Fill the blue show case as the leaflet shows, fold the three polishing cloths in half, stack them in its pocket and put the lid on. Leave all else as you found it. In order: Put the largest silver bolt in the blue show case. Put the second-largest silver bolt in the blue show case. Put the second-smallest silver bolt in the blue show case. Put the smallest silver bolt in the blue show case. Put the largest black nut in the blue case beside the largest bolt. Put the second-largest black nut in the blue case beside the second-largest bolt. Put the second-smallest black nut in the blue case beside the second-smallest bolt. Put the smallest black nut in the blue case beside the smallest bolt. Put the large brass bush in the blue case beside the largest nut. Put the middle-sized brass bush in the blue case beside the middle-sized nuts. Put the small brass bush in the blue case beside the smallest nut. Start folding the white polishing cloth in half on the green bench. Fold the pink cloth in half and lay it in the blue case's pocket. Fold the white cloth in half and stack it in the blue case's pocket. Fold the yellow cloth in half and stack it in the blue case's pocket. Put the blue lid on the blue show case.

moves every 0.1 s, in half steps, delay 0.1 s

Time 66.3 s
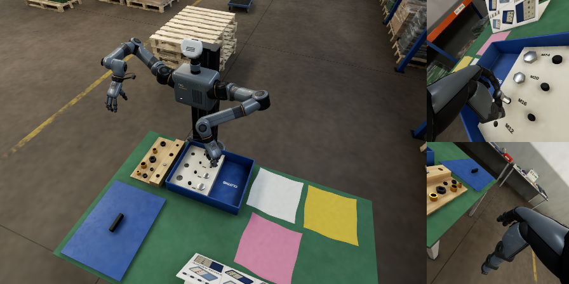C549 R363732519500600500463500407096t517487622i529606623m506607625r482607621e368696630 L504762437500600500437500577010t517472607i525438609m506455564r487458557e570699497

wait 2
L502500500t503492497r500499500
hold
L500504500
L500506500
L500504500
L500504502
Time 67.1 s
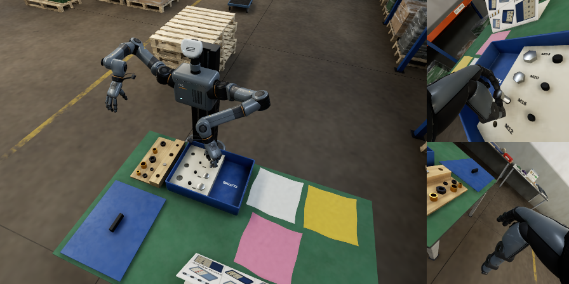C549 R363732519500600500463500407096t517487622i529606623m506607625r482607621e368696630 L504763437500600500437500577010t518472607i525438609m506455564r486457557e570699497

L500506502
L500506500
L500504500
L500504500
L500504500
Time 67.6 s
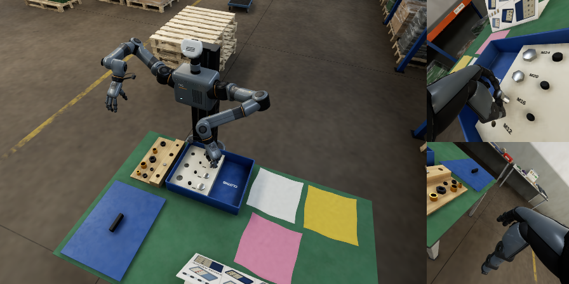C549 R363732519500600500463500407096t517487622i529606623m506607625r482607621e368696630 L504765437500600500437500577010t518472607i525438609m506455564r486457557e570700497

L500506500e498494500
L500508500
L500510500
L502510500
L502510500
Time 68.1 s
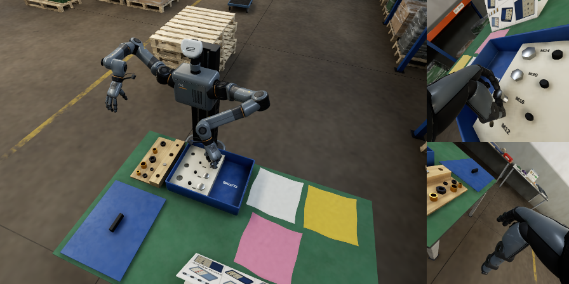C549 R363732519500600500463500407096t517487622i529606623m506607625r482607621e368696630 L504767437500600500437500577010t518472607i525438609m506455564r486457557e569699497

L500510502
L500512500
L500512500
L500510500
L502510500
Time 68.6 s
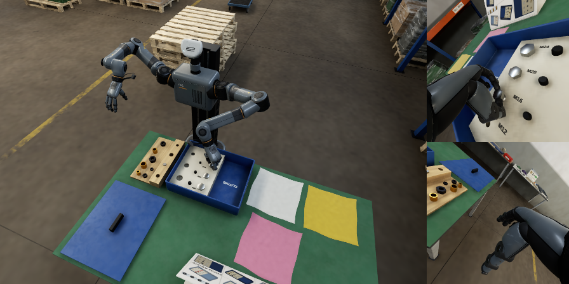C549 R363732519500600500463500407096t517487622i529606623m506607625r482607621e368696630 L504770437500600500437500577010t518472607i525438609m506455564r486457557e569700496

L502508500
L500506500
L500506500t500492497
L500506500
L502504500
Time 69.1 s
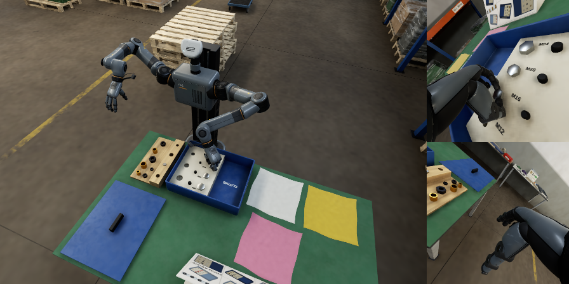C549 R363732519500600500463500407096t517487622i529606623m506607625r482607621e368696630 L504772438500600500437500577010t518472607i525438609m506455564r486457557e569701495

L502502500
hold
hold
Lt501496499i500506498
Lt500499500i500501500
Lt500501500i500499500
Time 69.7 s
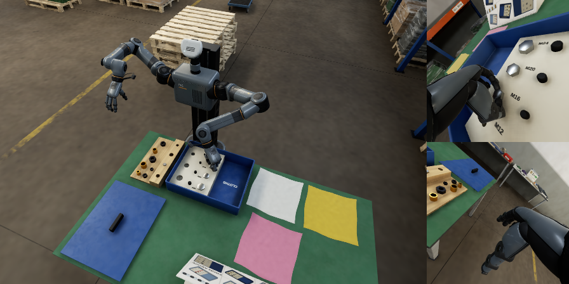C549 R363732519500600500463500407096t517487622i529606623m506607625r482607621e368696630 L504773438500600500437500577010t517472608i525438609m506455564r486457557e569701495

Lt500502500i500498500
Lt500503499i500498499
Lt500503500i500497500
Lt500504500i500496500
Lt500502500
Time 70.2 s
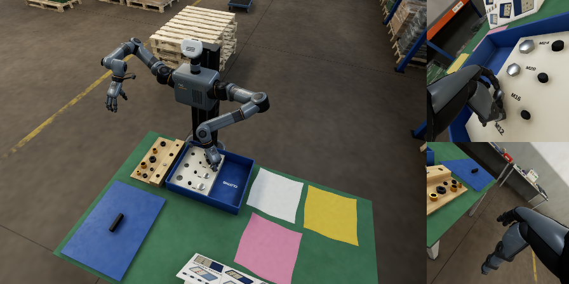C549 R363732519500600500463500407096t517487622i529606623m506607625r482607621e368696630 L505773438500600500436500577015t517476608i526435609m506455564r486457557e569701495

hold
Lt500499500
hold
Lt500499500
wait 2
L500492500
L500482500
L500470500i500499500m500501504r500501504
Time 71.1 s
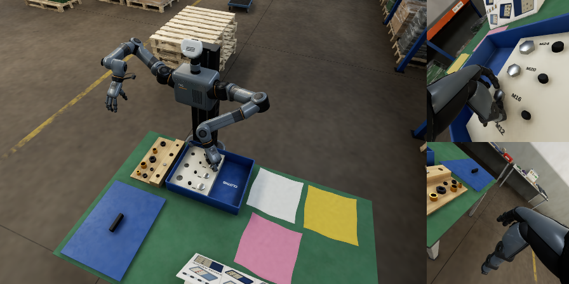C549 R363732519500600500463500407096t517487622i529606623m506607625r482607621e368696630 L504772438500600500437500577017t517477608i526432609m506455564r486457557e569701496

L500462500m500500506r500501505
L496454500m500500506r500501505
L488448500500502500500m500500506r500501505
L470456502500504500500m500501505r500501504
L446468502500508500500r500501504e464482478
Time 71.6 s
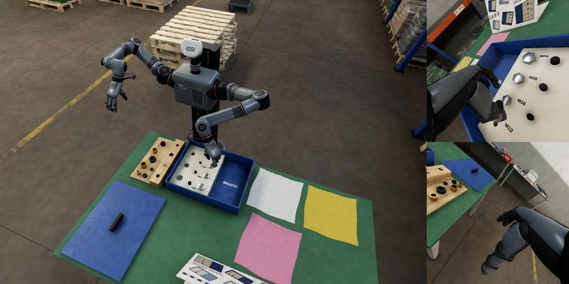C549 R363732519500600500463500407096t517487622i529606623m506607625r482607621e368696630 L503760438499600500437500578017t517477608i526431609m506456572r487459564e569699497

L428482500502510500500m500500502r500501502
L418494500500512500500
L416500502500512500500
L416500502500512500500
L416500504500514500500e438494470
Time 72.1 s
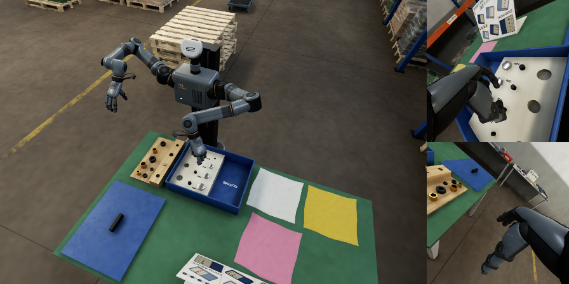C549 R363732519500600500463500407096t517487622i529606623m506607625r482607621e368696630 L482757438500600500446500584017t517477608i526431609m506456575r487460567e556696489

L416500504500514502500e438494476
L416500502500512502500e436498478
L416498502498512500500e434500480
L418498502498512500500e434502482
L420500502500512502500e436504486
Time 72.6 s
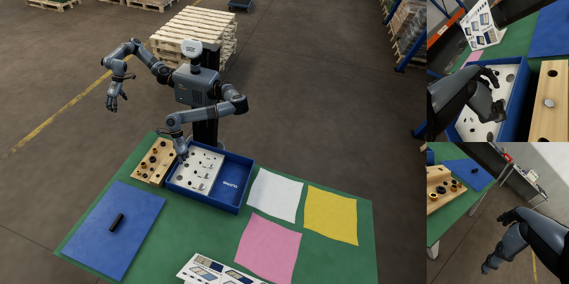C549 R363732519500600500463500407096t517487622i529606623m506607625r482607621e368696630 L458757439500600500456500590017t517477608i526431609m506456575r487460567e538695481

L426506502500512502500e440506490
L432510502500510500500e444508492
L448522504500508500500e456510494
L466534504
L482536502498502502500
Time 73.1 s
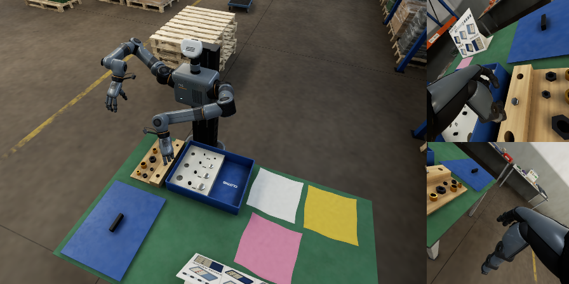C549 R363732519500600500463500407096t517487622i529606623m506607625r482607621e368696630 L440761440501600501465499594017t517477608i526431609m506456575r487460567e522697478

L490532502
L496526504
L498520502
L498510502
hold
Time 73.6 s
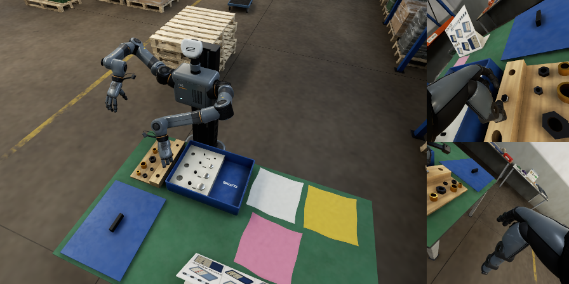C549 R363732519500600500463500407096t517487622i529606623m506607625r482607621e368696630 L438768440500600500465500594017t517477608i526431609m506456575r487460567e518701477

hold
hold
L500504498
L500510498
L502514498
L502514498
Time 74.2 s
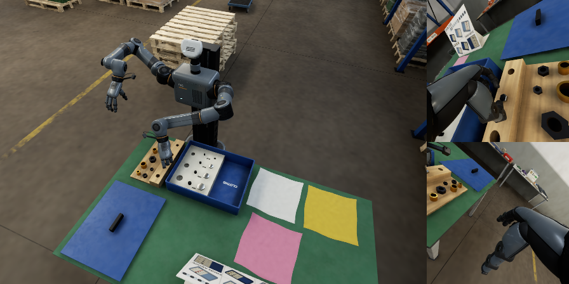C549 R363732519500600500463500407096t517487622i529606623m506607625r482607621e368696630 L438770440500600500465500594017t517477608i526431609m506456575r487460567e518701477

L500516500
L500516500
L500514500
L500512500
L500510500
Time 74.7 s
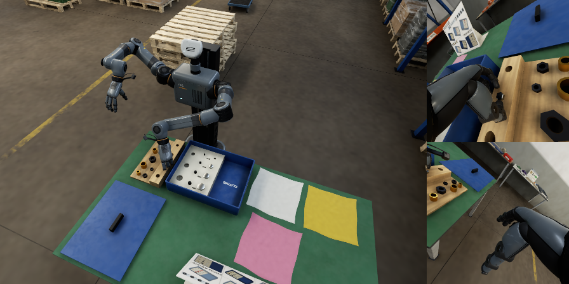C549 R363732519500600500463500407096t517487622i529606623m506607625r482607621e368696630 L438774440500600500465500594017t517477608i526431609m506456575r487460567e518703477

L500506500
hold
hold
L500502500t500495500i500505500
hold
Li500505500
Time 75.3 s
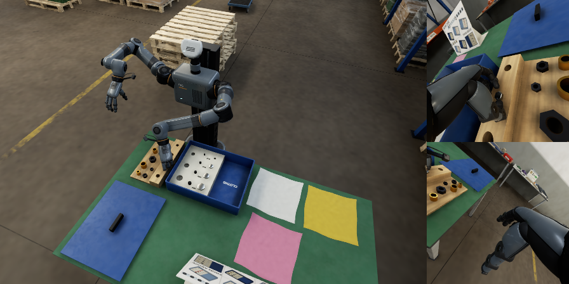C549 R363732519500600500463500407096t517487622i529606623m506607625r482607621e368696630 L438775440500600500465500594013t517475608i526434609m506456575r487460567e518704476

Lt500498500i500505500
Lt500503500i500505500
L502502500i500505500
Li500505500
Li500505500
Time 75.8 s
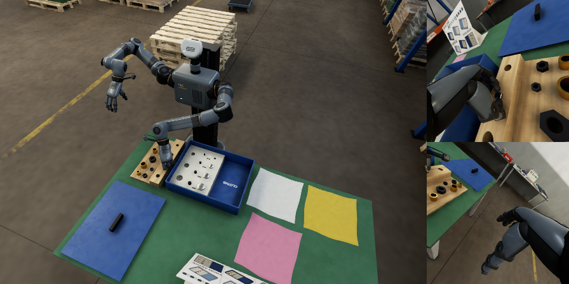C549 R363732519500600500463500407096t517487622i529606623m506607625r482607621e368696630 L438775440500600500465500594010t517475607i525441609m506456575r487460567e518704476

Li500505500
Lt500499500i500501500
Lt500496499i500502498m500500498r500500498
Lt501493498i500504497m500500497r500500497
Lm500500497r500500497
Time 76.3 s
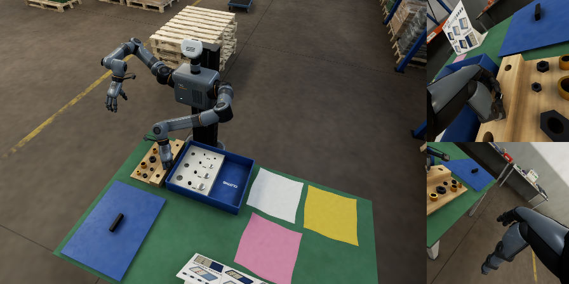C549 R363732519500600500463500407096t517487622i529606623m506607625r482607621e368696630 L438775440500600500465500594008t517474607i525444609m506456574r487460565e518704476

L500502500t500495499i499506497m500500497r500500497
Lm500500497r500500497
Lm500500497r500500497
Lm500500497r500500497
hold
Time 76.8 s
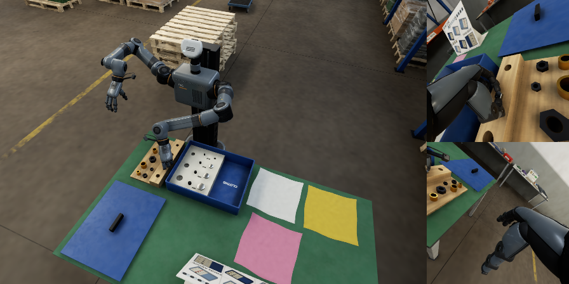C549 R363732519500600500463500407096t517487622i529606623m506607625r482607621e368696630 L438775440500600500465500594006t517471608i525442609m506456569r487460560e518704476

Lm500500497r500499498
L500502500
Lm500500497r500499498
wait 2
L500498500t501497498m500499499r500499499
L500496498
